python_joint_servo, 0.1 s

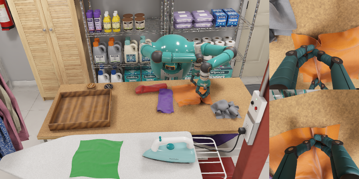R joints 138 16 -81 82 106 -84 8, 391 183 25, 0 4 -100, 5 100 4, 0, tips 0 -5 142, 12 7 144, -12 7 145. L joints 132 66 -89 88 -73 89 -45, 572 198 51, 0 1 -100, -8 -100 -1, 0, tips 0 4 142, 12 -7 146, -12 -6 145. Torso joints 333. Base. Camera 1962 -111 1102, -81 -10 -58, -9 99 -5
right.servo_j([2.415, 0.273, -1.413, 1.429, 1.857, -1.460, 0.145])
right.gripper.move(0.000)
right.move_thumb(0.000, -0.005, 0.142)
right.move_index(0.012, 0.007, 0.144)
right.move_middle(-0.012, 0.007, 0.145)
left.servo_j([2.297, 1.159, -1.557, 1.542, -1.274, 1.560, -0.792])
left.gripper.move(0.000)
left.move_thumb(0.000, 0.004, 0.142)
left.move_index(0.012, -0.007, 0.146)
left.move_middle(-0.012, -0.006, 0.145)
torso.move(0.333)
base.move(0.000, 0.000, 0.000)

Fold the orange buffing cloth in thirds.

right.servo_j([2.436, 0.296, -1.383, 1.432, 1.878, -1.496, 0.126])
right.move_thumb(0.000, 0.010, 0.134)
right.move_index(0.012, -0.006, 0.138)
right.move_middle(-0.012, -0.006, 0.139)
left.servo_j([2.314, 1.139, -1.558, 1.525, -1.273, 1.583, -0.757])
left.gripper.move(0.001)
left.move_thumb(0.000, -0.011, 0.134)
left.move_index(0.012, 0.009, 0.139)
left.move_middle(-0.012, 0.009, 0.138)
